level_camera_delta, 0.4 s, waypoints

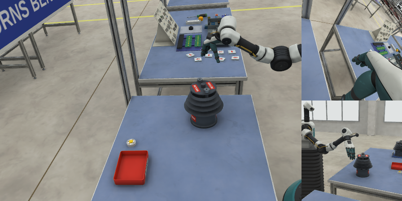R 242 669 1352, 0 100 0, -54 0 84, 96, tips 15 -12 123, 21 106 124, 4 106 125, -13 107 122, -28 104 102. Base. Camera 923, -7 56 83, 99 12 0

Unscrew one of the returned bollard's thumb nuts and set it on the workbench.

R500500500500500500500 B498502600
